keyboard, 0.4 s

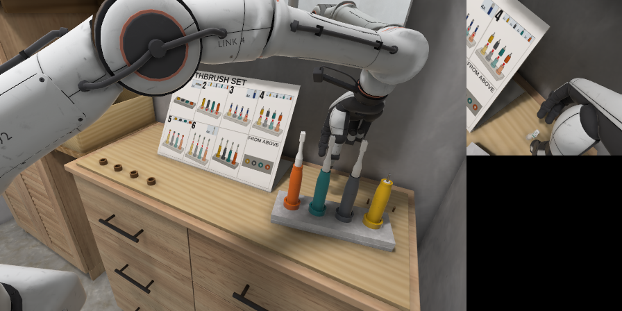R 256 332 598, -13 99 -8, 23 11 97, 45, tips 21 33 177, 34 100 178, 8 99 177, -14 57 94, -30 56 85. Camera 455, 1 49 87, 100 -2 0

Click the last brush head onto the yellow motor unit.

> f10 x10 thumb 0 5 0 index 0 -6 0 middle 0 -4 1
